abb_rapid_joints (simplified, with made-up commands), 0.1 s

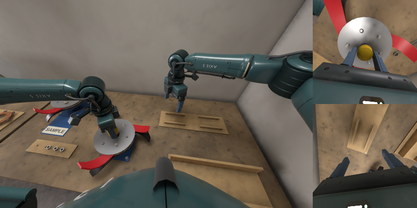R joints 98 18 -101 80 -81 83 -58, 511 -51 166, 0 1 -100, -87 -49 0, 98. L joints 100 56 -107 127 -91 80 10, 358 203 135, 0 0 -100, 87 49 0, 48. Torso joints 445. Base. Camera 112 5 528, 73 4 -68, 6 -100 0
T_ROB_R: MoveAbsJ [97.6,17.5,-100.5,79.8,-81.3,83.0,-58.2], v10, fine, tool0;
T_ROB_R: g_MoveTo 98.1;
T_ROB_L: MoveAbsJ [99.7,55.5,-106.8,126.6,-90.9,79.9,9.7], v10, fine, tool0;
T_ROB_L: g_MoveTo 48.5;
Set_torso [445.2];
Set_base [0.0,0.0,0.0];

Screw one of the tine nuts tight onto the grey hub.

T_ROB_L: MoveAbsJ [99.9,55.5,-106.7,126.6,-90.7,80.0,9.7], v10, fine, tool0;
T_ROB_L: g_MoveTo 56.5;
